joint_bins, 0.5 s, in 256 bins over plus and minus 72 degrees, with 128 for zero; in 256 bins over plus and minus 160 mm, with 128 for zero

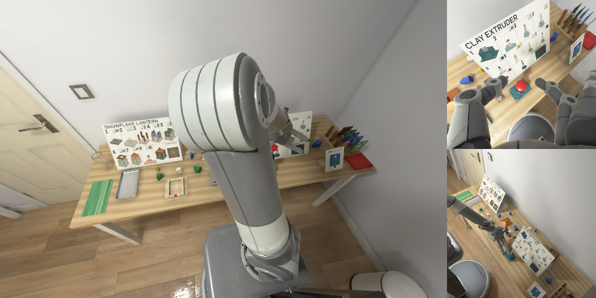R joints -57 23 -86 137 -109 -10 -130, 508 -247 1115, 46 -44 -77, -69 -72 0, 56, tips 0 -40 176, 30 125 157, 0 39 178, -30 125 157. Torso joints 833. Camera 15 140 1697, 62 -14 -77, -22 -98 0

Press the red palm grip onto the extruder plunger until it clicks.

126 129 125 128 135 127 123 94 128 128 128 128 128 128 128 128 128 128 128 128 128
